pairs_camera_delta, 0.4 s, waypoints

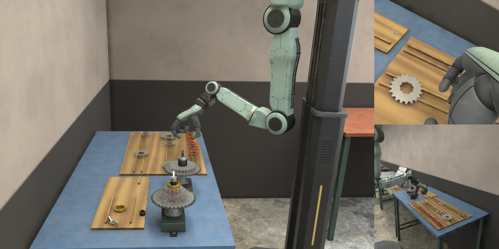R -6 66 1637, -2 99 12, -100 -3 2, 29, tips 21 22 134, 22 89 132, 8 53 89, -13 49 79. Base. Camera 678, 2 -95 -30

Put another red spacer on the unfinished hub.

position x=+35 y=+52 z=+91 rotation rx=-2.3 ry=-4.2 rz=-1.2 grip=+2 thumb thumb_x=+0 thumb_y=+0 thumb_z=-3 index index_x=+0 index_y=+2 index_z=+0 middle middle_x=+0 middle_y=+0 middle_z=+0 ring ring_x=+0 ring_y=+0 ring_z=+1
